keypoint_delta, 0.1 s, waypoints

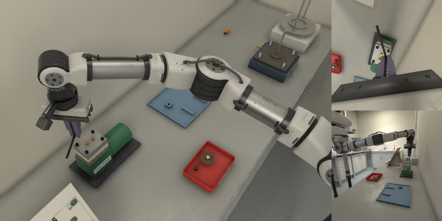R -228 674 511, 1 100 0, -99 1 10, 4. Base. Camera 866, 2 75 66, 100 -3 0

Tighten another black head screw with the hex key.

R496500489493500509504500492 B500500500
